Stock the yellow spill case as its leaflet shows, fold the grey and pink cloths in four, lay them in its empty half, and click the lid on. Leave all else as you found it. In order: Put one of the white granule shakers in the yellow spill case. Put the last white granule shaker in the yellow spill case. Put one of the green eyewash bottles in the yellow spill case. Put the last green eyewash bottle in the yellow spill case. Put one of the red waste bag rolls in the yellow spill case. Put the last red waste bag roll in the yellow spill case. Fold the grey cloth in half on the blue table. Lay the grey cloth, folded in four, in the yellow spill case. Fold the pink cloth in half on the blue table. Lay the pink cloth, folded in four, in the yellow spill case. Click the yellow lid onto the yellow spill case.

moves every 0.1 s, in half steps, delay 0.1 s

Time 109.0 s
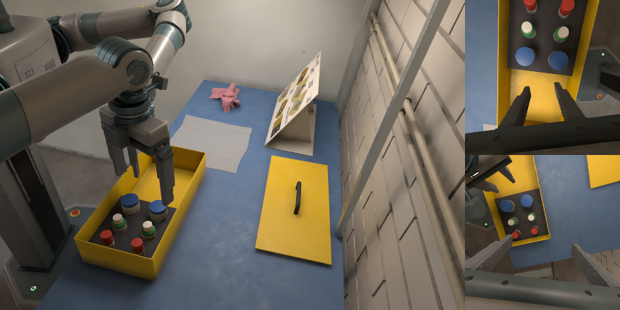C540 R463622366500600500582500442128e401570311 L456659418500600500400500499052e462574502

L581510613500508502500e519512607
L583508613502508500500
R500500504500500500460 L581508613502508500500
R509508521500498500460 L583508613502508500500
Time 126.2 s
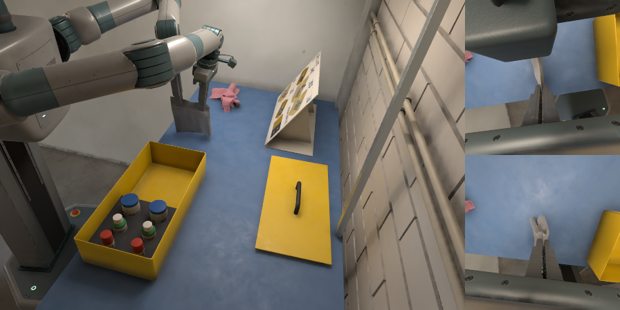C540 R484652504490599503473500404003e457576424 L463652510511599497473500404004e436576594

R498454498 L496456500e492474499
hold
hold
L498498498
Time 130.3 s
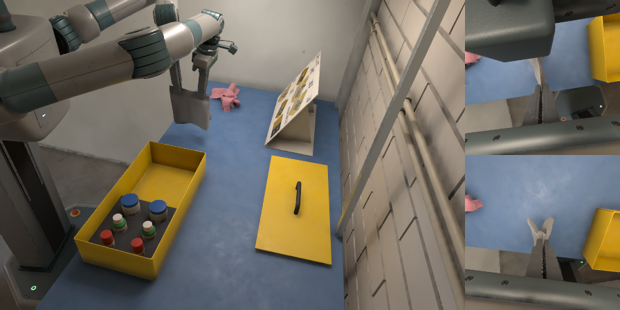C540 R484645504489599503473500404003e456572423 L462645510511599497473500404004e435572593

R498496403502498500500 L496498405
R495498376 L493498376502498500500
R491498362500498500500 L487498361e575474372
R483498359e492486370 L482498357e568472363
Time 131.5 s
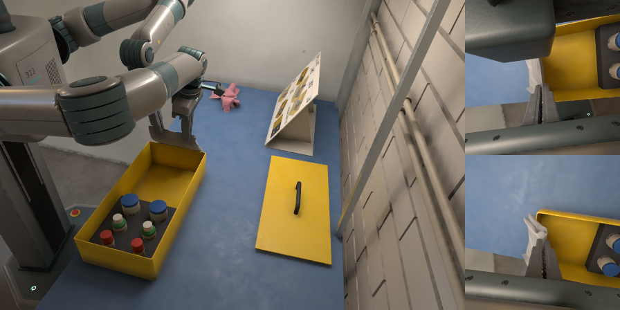C540 R475654444493598518474516405003e446577352 L454654450514598513476516404004e461564517

R479584427 L477584429
R480586435 L478584435
R481582441 L481582443500500500500
R483576445 L482576447e499554431
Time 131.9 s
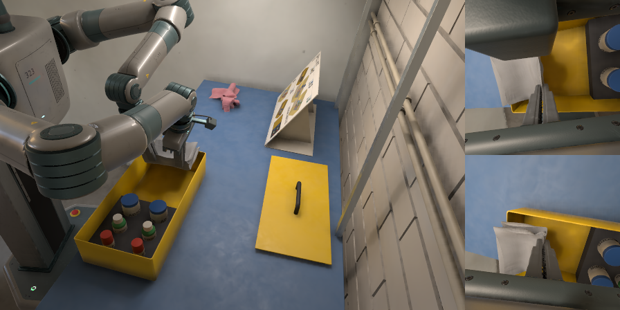C540 R471668431494597522474520405003e441587339 L450668437516597517477520405004e462574500

R486572450 L484572452
R488570454e480536469 L485570456
R487566460 L485566462
R490556468 L488558468
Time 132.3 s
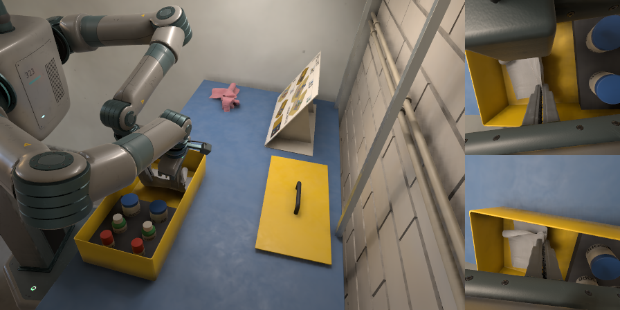C540 R469681422494597522474520405003e437594333 L448681428516597517477521405004e461583490

R492536481 L490538481
hold
R498502498
hold
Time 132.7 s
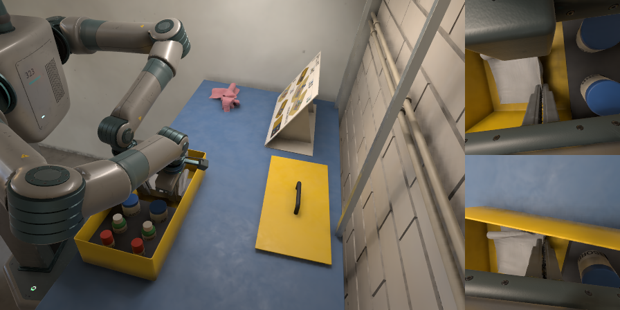C540 R468687419494597522474520405003e436596332 L447687424516597517477520405004e461586486

hold
R500498502500500500537 L498498502500500500536
hold
R498498502
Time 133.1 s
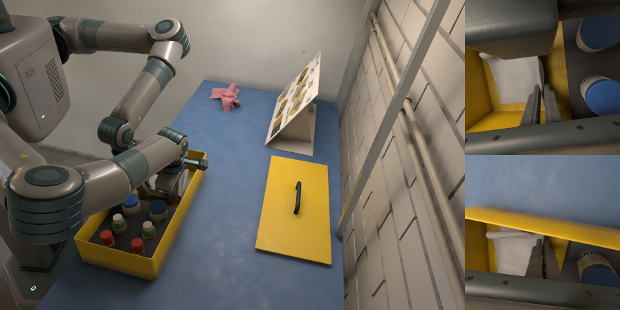C540 R468687419494597522474520405020e436597332 L446688424516597517477520405038e461586486

L500498502
R496494501 L500494502
R496476498 L498474498
R497450496498500500500 L497446496498500500500
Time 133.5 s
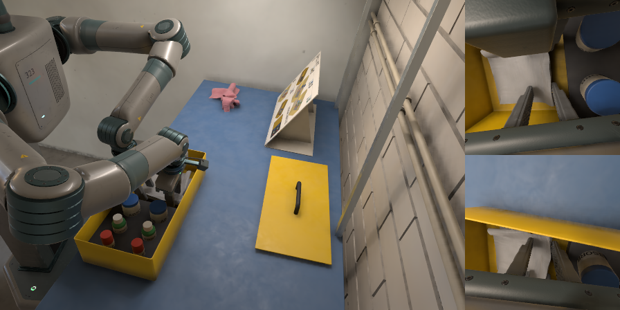C540 R468687419494597522474520405040e435596331 L447687424516597517477520405040e461586486

R502416500492500501500 L492414501492502501500
R511392509486500502500e516430530 L490392517485502504500e506434563
R519380523479500505500e533414557 L492380533479502507500
R524380531475498507500 L496382550475500509515
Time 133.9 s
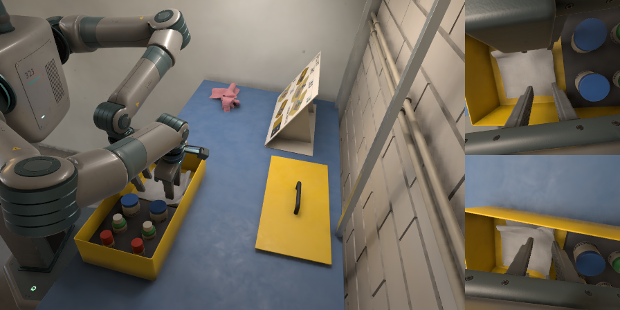C540 R469673418493598518474515405040e437585335 L446672425515598511476515404040e461575496

R522398531475498507500 L505404569477500507500
R517422524481498506500 L516430585483500506500
R508454513 L531462603
R501478504496500501500 L542484616498500504500
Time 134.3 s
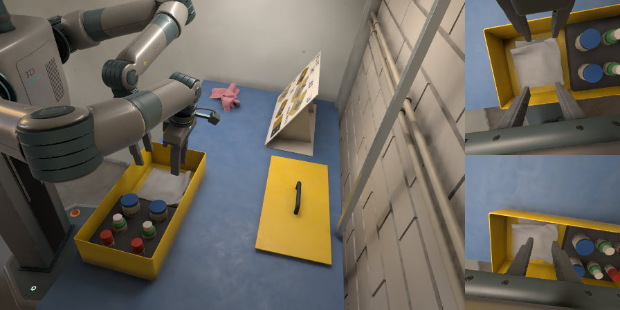C540 R473656423490599504475502403040e442574346 L447657437511599498475501403055e463569520

L549500625
R498498502 L552504630501500504500e488516644
L552506632e479514638
L552504632502500502500
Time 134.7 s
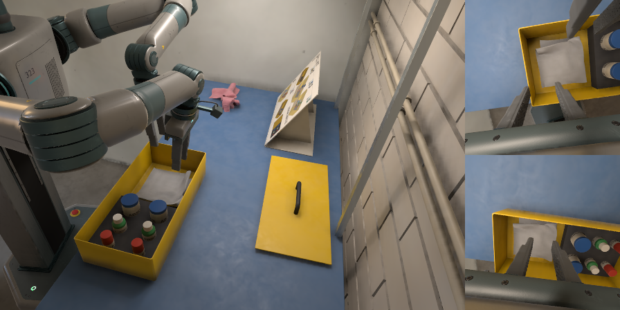C540 R473655423489599503475501403040e442574347 L456656459509600497475500403055e461571545

R498498502 L550504629502500502500
L552504630
L552504630502500502500
L552504630
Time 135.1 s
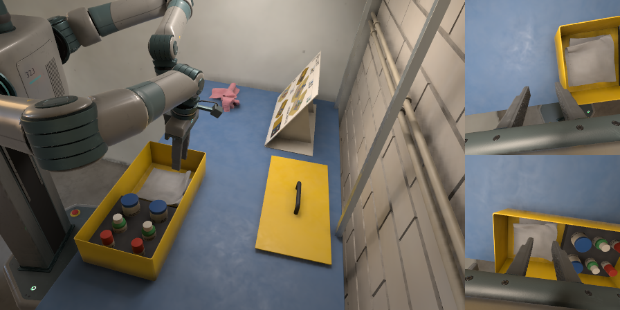C540 R473655424489599503475501403040e442574347 L465657481507600497475499403055e454575569

L552504628502500502500e445520604
L552504628
L552504628504500502500
L552504630
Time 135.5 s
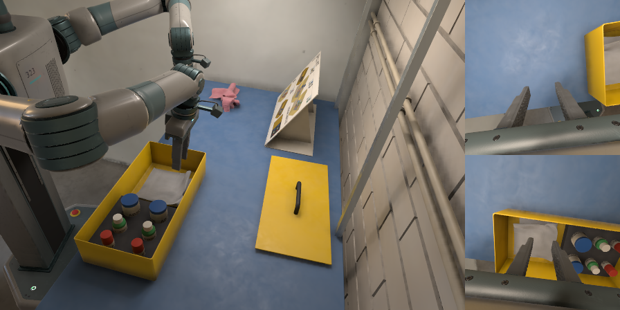C540 R473655424489599503475501403040e442574347 L475658504506600498475499403055e443579587

L552504628
L551504627502498502500e448520562
L551504627e451516554
L552504628e458516543
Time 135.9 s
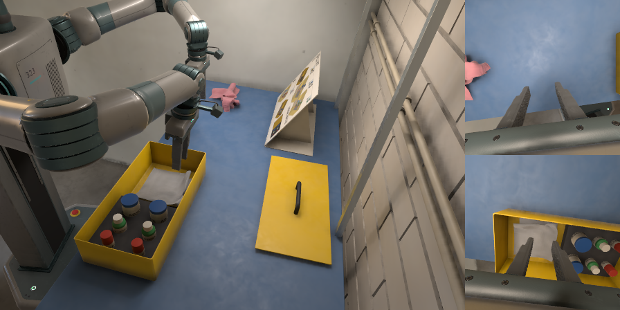C540 R474655424489599503475501403040e442574347 L484659526504600498475499403055e433583599

L552504628502500500500e463520538
L552504628502500502500e468516530
L551502627
L551502627
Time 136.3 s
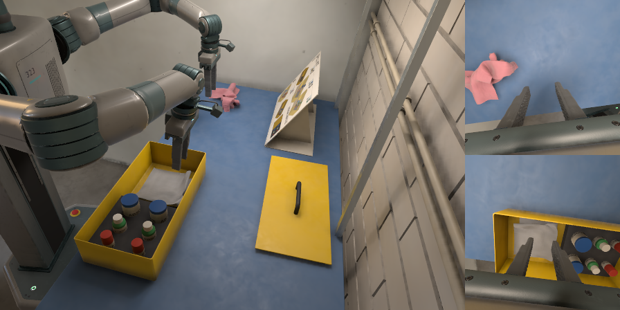C540 R473655424489599503475500403040e442574347 L493660549502600498475499403055e426586606

L551504625504500500500
L552504628
L553504626504500502500e509508495
L551502621e511502491
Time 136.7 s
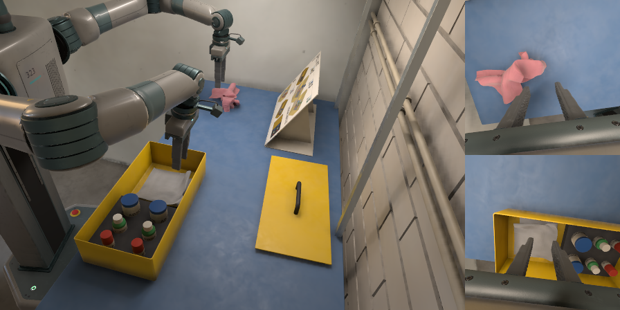C540 R473655424489599503475500403040e442574347 L502662572501600499475499403055e424589608

L542502602
L533500577
L519498543
L508498517
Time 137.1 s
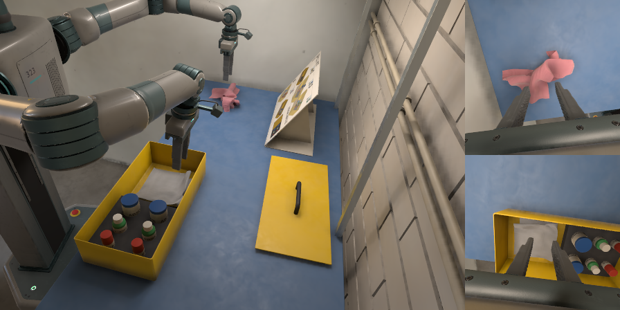C540 R474655424489599503475500403040e442574347 L509662589500600499475499403055e426589607

hold
hold
hold
hold
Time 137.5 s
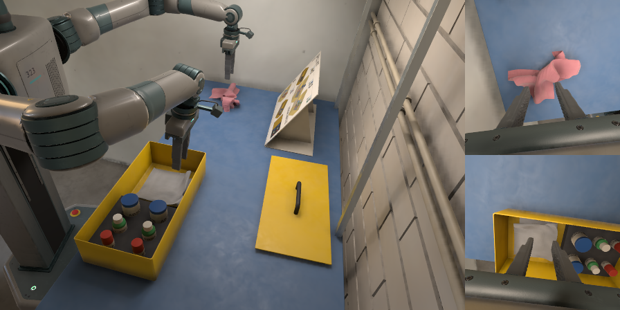C540 R474655424489599503475500403040e442574347 L510662591500600500475500403055e426589607

L498496498
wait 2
L486504496500514500497
L472514497502528500500
L462522497502538498500
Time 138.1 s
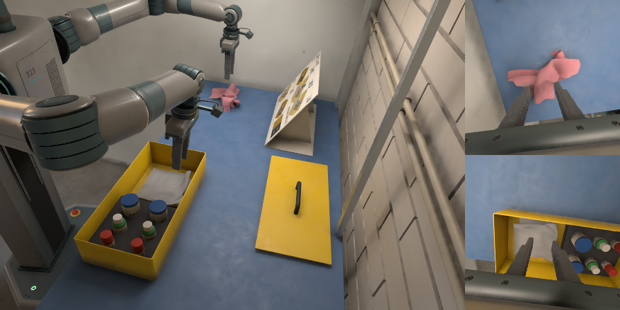C540 R474655424489599503475500403040e443574347 L508663590500600500468500405052e424590608

L458524499502544498500
L456524498500546498500
L456524496502546498500
L456524496502544498500
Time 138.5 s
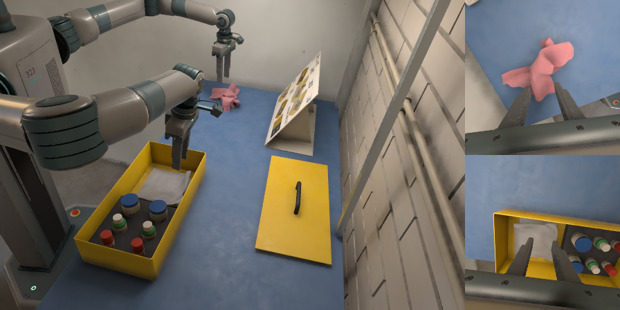C540 R473655424489599503475500403040e443574347 L501668590502600501444502417052e418593613

L456524496502544498500
L456524496502546500500e469508518
L458526497502544500500e474504515
L462530497502540500500e480508512
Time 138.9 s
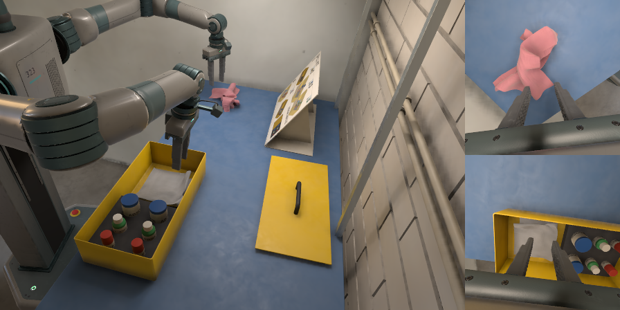C540 R473655424489599503475500403040e442574347 L494673590503600502424504435052e412594616

L468536498502534500500
L476550497500524500500
L484562498
L492568499500504500500
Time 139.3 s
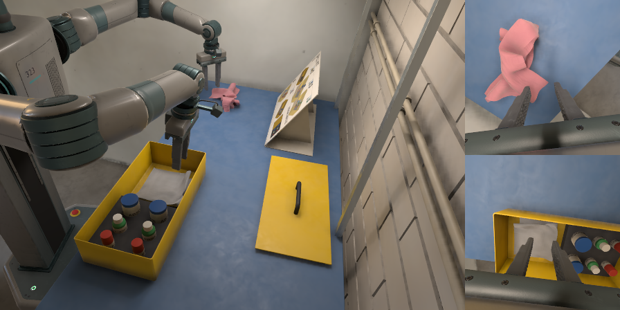C540 R473655424489599503475500403040e443574347 L490682590503600502414504449052e409597618

L496564500
L498548500
L498532498
L498514498
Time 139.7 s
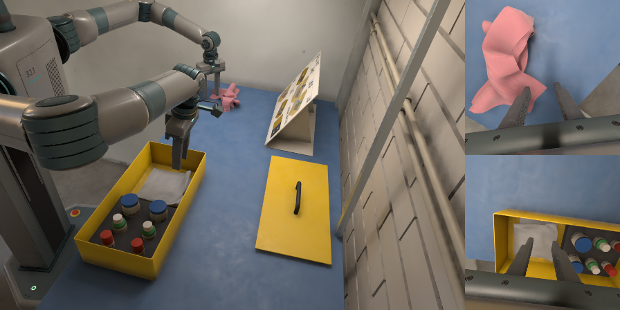C540 R474655424489599503475500403040e443574347 L490691590503600502414504449052e410601617

L498504498500500498490
L502500500
L507500505500500500486
L511500505
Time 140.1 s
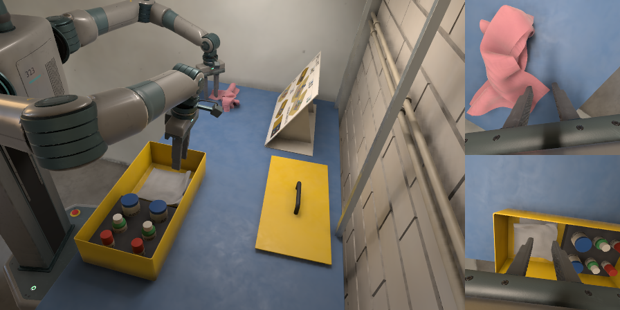C540 R473655424489599503475501403040e443574347 L490692590503600502414504449031e411601617

L513500508500500500490
L513500508
L509500507500500498490
L511500507
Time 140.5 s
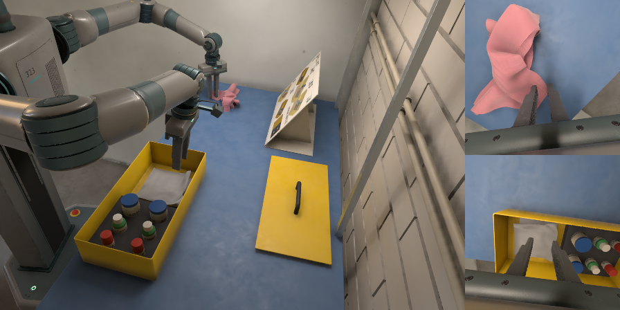C540 R473655424489599503475500403040e443574347 L492692592504600502414504449011e412601617

L511500505500500500494
L511500505502500500494
L509500505
L505500505
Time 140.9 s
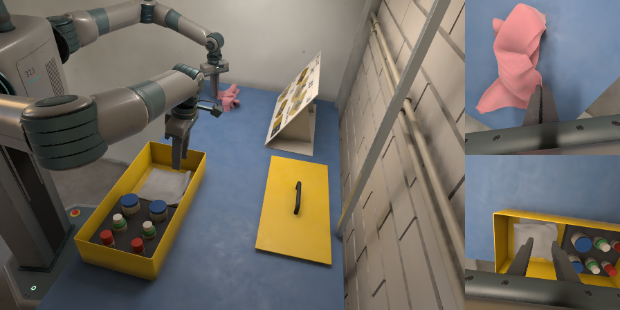C540 R473655424489599503475500403040e443574347 L495692593504600502414504449002e414601616

L502500502500500500500
hold
hold
R498498514507490493496 L498476498e504488497
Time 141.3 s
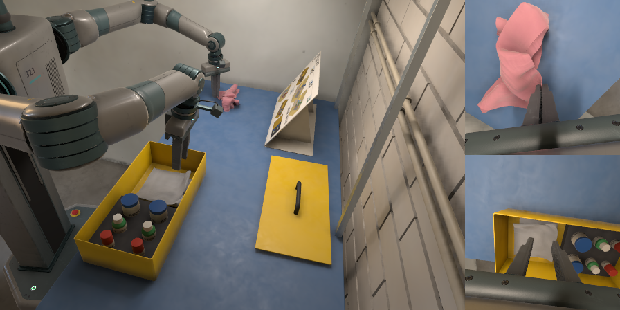C540 R473655424489599503475500403040e443574347 L495692593504600502414504449002e414601616

R498496528514480484500 L498448498e502478498
R499496542519472478500 L498410498e496468501
R498494544521470474500 L496382498e492464503
R498494548521470474500 L496368498e494462501
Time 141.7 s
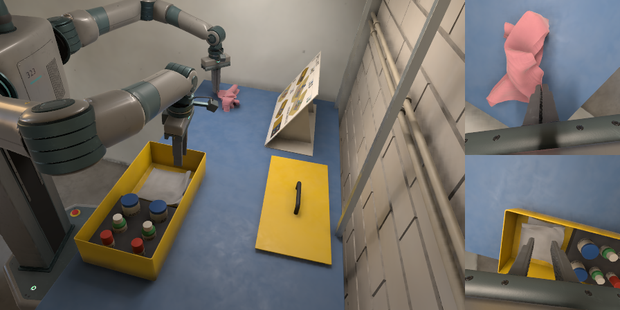C540 R474654430499599512489512401036e441575344 L495680593504600502414504449002e412596616

R498494548523468475500 L498364498e498460498
R498494548521468474500 L498364498e503458494
R498494548522468472500 L498362498e503454492
R498492550520470470500 L497364494
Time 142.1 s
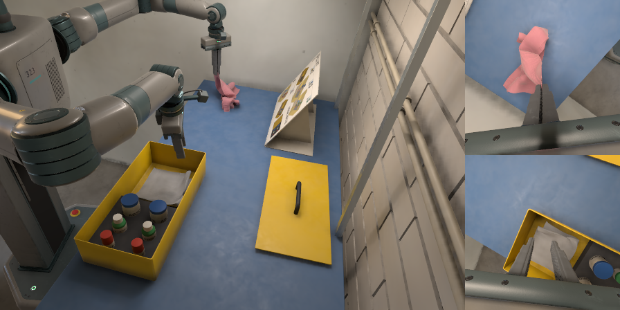C540 R474654439511596525511524404036e440578341 L495656593504600502414504449002e411589616

R498492550520470470500 L498368488
R498492548518472468500 L498378471
R498492546518472468500 L498390453
R498490546516472466500 L499402429500500502500
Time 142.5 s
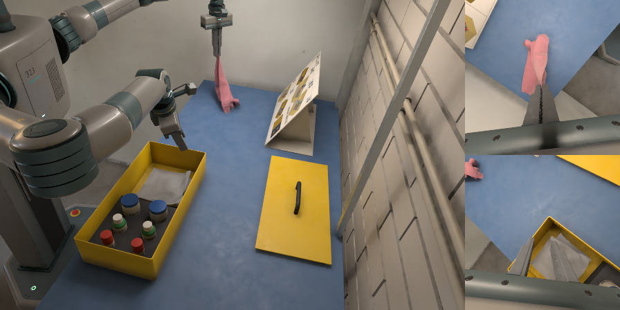C540 R474653448523589539533530410036e440582339 L495635589504600502414504449002e413582614

R498490548514472466500e502522496 L499412411e539450463
R496490548512474465500e504522500 L501422397e544446457
R496490548513474463500e506528501 L500428387500500502500
R496490546513476463500 L499430383
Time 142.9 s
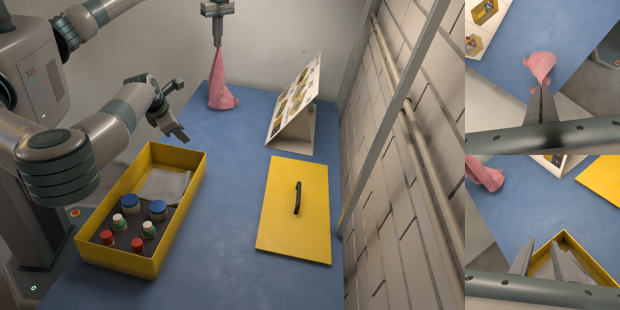C540 R473651456533580550553528420036e440586339 L496621573503600502414504449002e419573608

R496490548513476461500 L499432379
R496490546511478461500 L501432379498500502500
R496488548509478459500 L499432379
R496486546509480459500 L499432381e549448428
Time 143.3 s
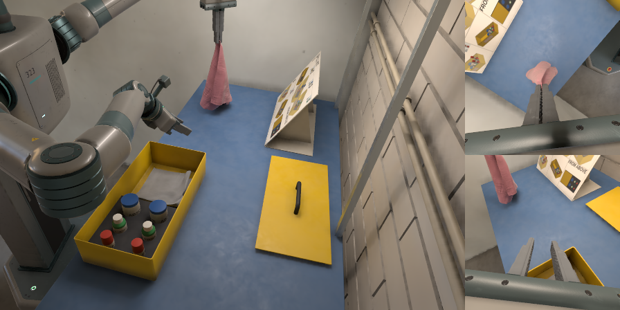C540 R473650465543567560569518430036e442594340 L496609552502600501414502449002e428565598

R496486546509480459500 L499432381e546446423
R496488544509482461500 L499432381500500502500e543442417
R495488540506482465500 L499432379e534432409
R495492528505488476500 L499432379498500502500e530430405
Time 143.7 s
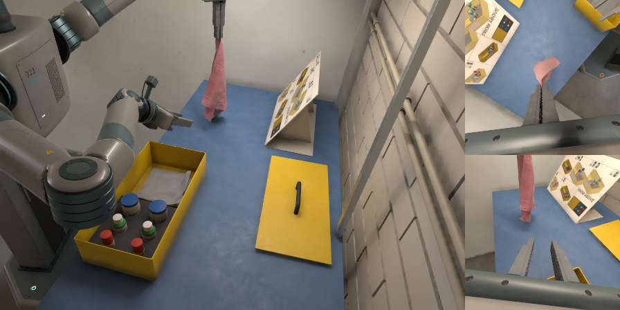C540 R473648473550553568579504439036e444604342 L497597531501600501414501449002e435555584

L499432383e528440405
L499442393e529456411
R498498500500500498500 L499462409e528472425
L499502441e521496458
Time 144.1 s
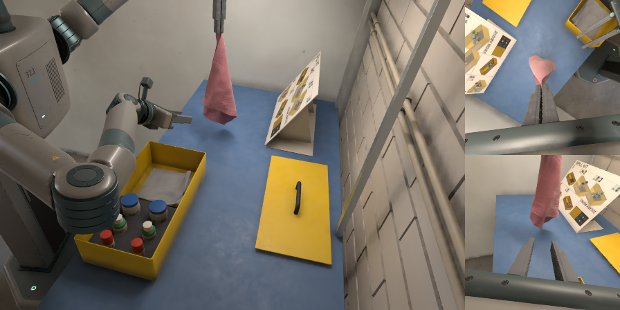C540 R473647474551550570581500442036e445606343 L497587512500600501414501449002e439545569

L498540471e517516490
L497562494e515530512
L498560502e512530516
L498540502e509522511
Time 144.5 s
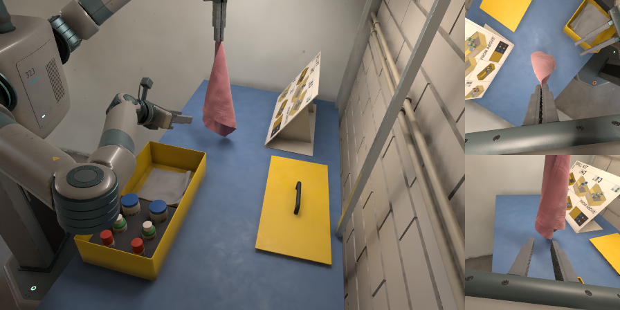C540 R473647474551550570581500442036e445606343 L497596509500600501414501449002e441548569

L498518500e508512501
Le504504497
hold
L496498500
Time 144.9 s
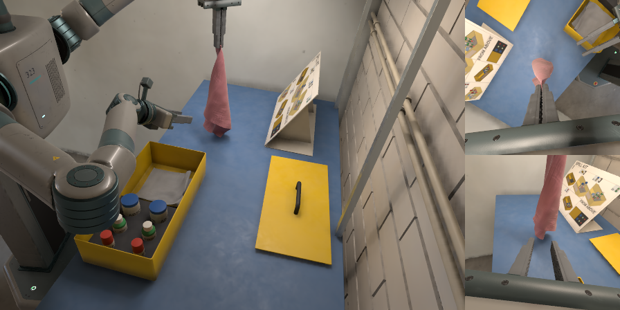C540 R473647474551550570581500441036e445606343 L498598509501600500414501449002e441550570

hold
hold
hold
R498500502 L498498500500500502500
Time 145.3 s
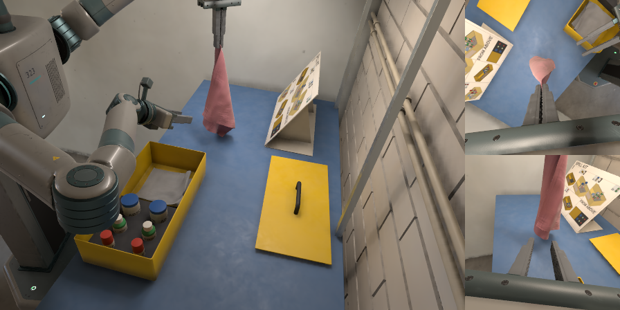C540 R473647474551550570581500441036e445606343 L497598509501600500414501449002e441550570

hold
hold
hold
R498498500
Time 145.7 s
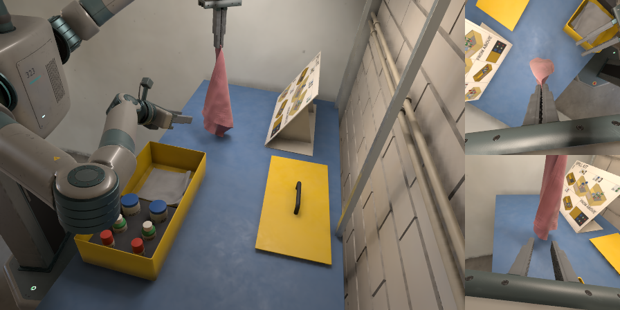C540 R473648475551550570581500441036e445606343 L498598509500600500414500449002e441550570

hold
hold
hold
hold
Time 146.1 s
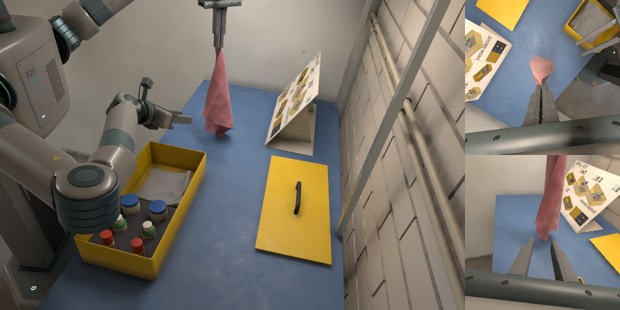C540 R473648475551550570581500441036e445606343 L498598509500600500414500449002e441550570

hold
hold
hold
hold
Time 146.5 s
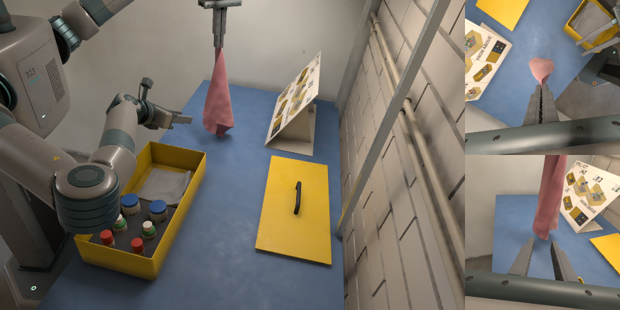C540 R473647475551550570581500441036e445606343 L498598509500600500414500449002e441550570

hold
hold
hold
hold
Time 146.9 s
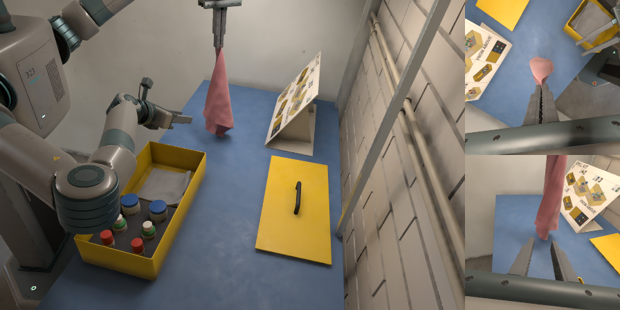C540 R473647475551550570581500441036e445606343 L498598509500600500414500449002e441550570

hold
hold
hold
hold
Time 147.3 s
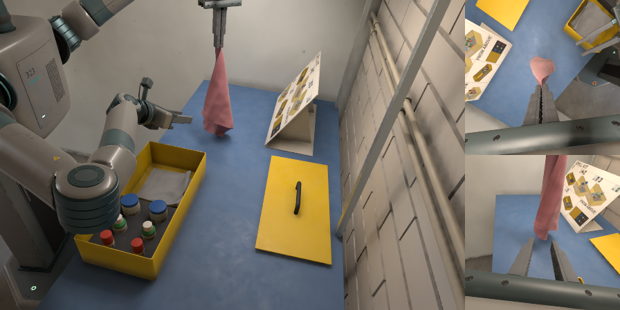C540 R473647475551550570581500441036e445606343 L498598509500600500414500449002e441550570

hold
hold
hold
hold
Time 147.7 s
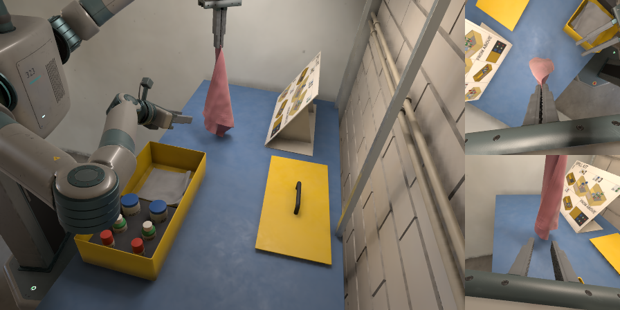C540 R473648475551550570581500441036e445606343 L498598509500600500414500449002e441550570

hold
hold
hold
hold
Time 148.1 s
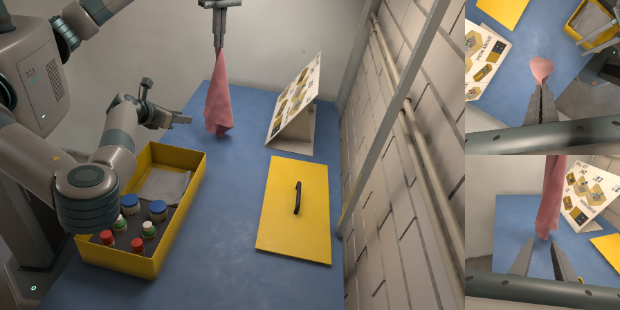C540 R473648475551550570581500441036e445606343 L498598509500600500414500449002e441550570

hold
hold
hold
hold
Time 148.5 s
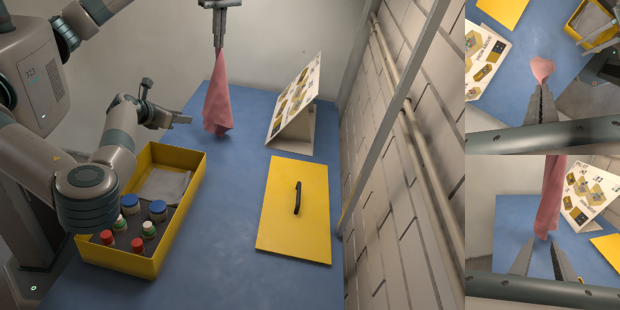C540 R473648475551550570581500441036e445606343 L498598509500600500414500449002e441550570

hold
hold
hold
hold
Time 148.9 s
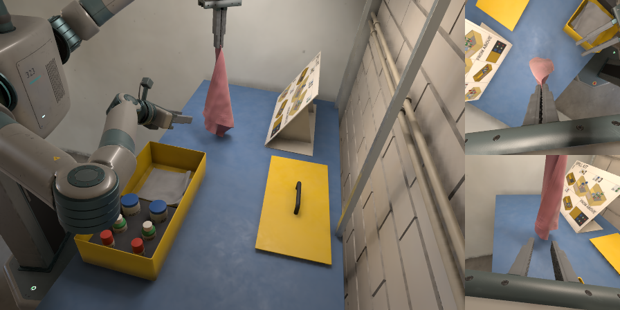C540 R473648475551550570581500441036e445606343 L498598509500600500414500449002e441550570

hold
hold
R499506512498510502500 L498498500500488498500
R501512524498520504500e535512557 L498498500500472498500
R501518536495530505500 L498498500500450500500
